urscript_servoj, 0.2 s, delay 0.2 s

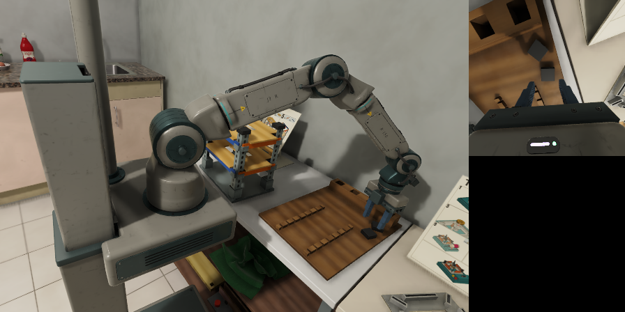R joints 12 61 -19 72 21 51 -24, 641 -248 79, -1 0 -100, -20 -98 0, 49. Torso joints 597. Base. Camera -148 -513 604, 52 71 -47, 83 -54 11
servoj([0.2140, 1.0682, -0.3345, 1.2583, 0.3722, 0.8850, -0.4230])
rq_move(141)
set_torso([0.597])
set_base([0.000, 0.000, 0.0000])

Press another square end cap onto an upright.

servoj([0.2179, 1.1131, -0.3394, 1.2405, 0.3941, 0.8545, -0.3681])
set_base([0.000, 0.000, 0.0002])
